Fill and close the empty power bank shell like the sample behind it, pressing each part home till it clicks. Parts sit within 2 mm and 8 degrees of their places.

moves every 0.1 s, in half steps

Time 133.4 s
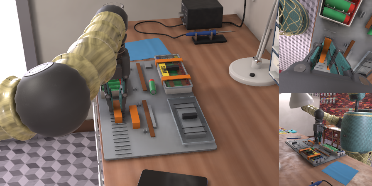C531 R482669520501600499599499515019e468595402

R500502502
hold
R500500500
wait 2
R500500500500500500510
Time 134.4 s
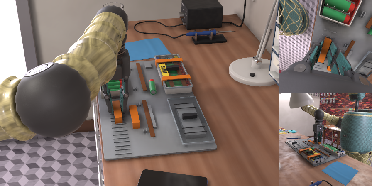C531 R483669520501600499599499515026e468595402

R500488502
R500476502500498500500
R506468509500486502500
R514468521500472502540e509506518
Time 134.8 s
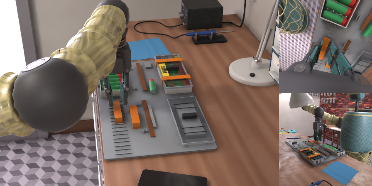C531 R483664522500600499598500522026e467593403

R523480535501454504540e518520530
R530492545501438504540e524528542
R535498550501430504522e526532550
R536500554501426504500e526534554
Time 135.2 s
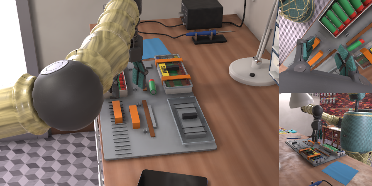C531 R490662531497600499578503563073e472599411

R536500552503426505500e524534554
R534500552503428505500e522534553
R534502552505428505500e519532555
R534502552505428503500e517534555
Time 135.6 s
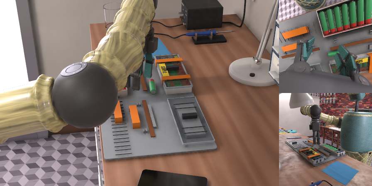C531 R498662542492600499534503594073e477606423

R533502548505432503500e514530552
R528504541505442503500e511524547
R518508530504460501500e508518532
R511510518502476500500
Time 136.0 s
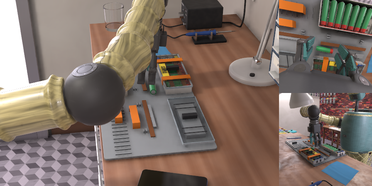C531 R503663550491600499497500600073e479612433

R505506507502488500500
hold
R498500500
hold
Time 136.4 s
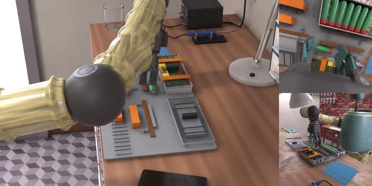C531 R503664551490600500493500600073e480613434

R500500500
hold
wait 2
R500514500
R498526498
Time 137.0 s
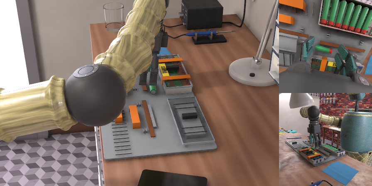C531 R503665551491600500493500600073e480613434

R498528498
R500518500
R500510500
R500504500500500500482e502508500
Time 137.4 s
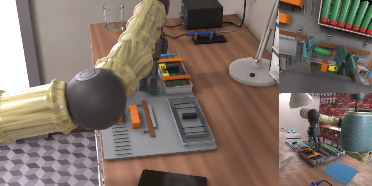C531 R503669550491600500494500600073e480615434

Re502506502
hold
hold
R500496500
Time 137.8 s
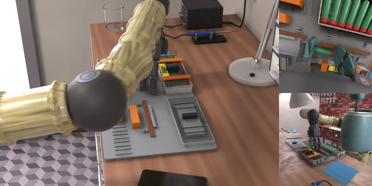C531 R503669550490600500494500600064e480615434

R500474500
R497450504500504498500e495476505
R487446514498516498500
R477460524497530495500
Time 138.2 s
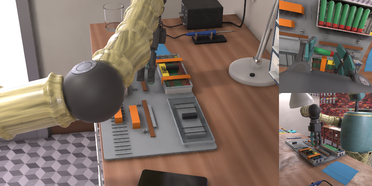C531 R502661552492600500502500600064e479611435

R465478540497548493500e490464529
R455490552498562491500e490466539
R448498557498570491500e489464545
R445498558500572492500e486460548
